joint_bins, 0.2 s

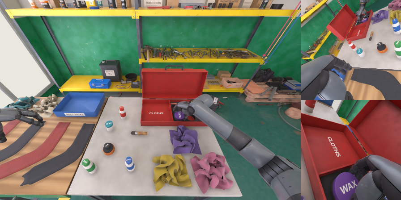R joints 29 44 -35 93 51 -55 2, 637 -203 871, 0 0 -100, 84 55 0, 63, tips 17 6 124, 27 87 125, 6 84 124, -14 43 56. L joints -18 62 42 106 98 -93 -47, 394 530 1056, 0 1 -100, -69 72 1, 96, tips 17 13 122, 29 -106 123, 6 -107 125, -18 -107 121. Torso joints 700. Base. Head 0 42. Camera 134 0 1462, 74 0 -67, 0 -100 0

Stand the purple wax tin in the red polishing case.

128 128 128 128 128 128 128 178 128 125 128 128 130 128 128 130 128 128 128 128 128 128 128 128 128 128 128 255 128 128 128 128 128 128 128 128 128 128 128 128 128 128 128 128 128 128
